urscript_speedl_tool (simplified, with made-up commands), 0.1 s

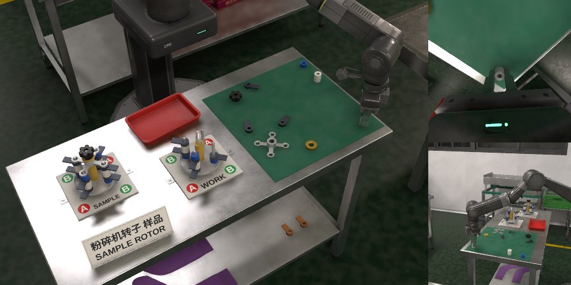R 392 1067 1071, 0 100 1, 25 -1 97, 21. Base. Camera 1802, -2 73 68, 100 3 0

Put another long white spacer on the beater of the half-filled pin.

speedl(in_tool([0.006, -0.002, -0.017, 0.00, 0.00, 0.00]), a=5)
rq_move(224)
set_base([0.000, 0.000, 0.00])
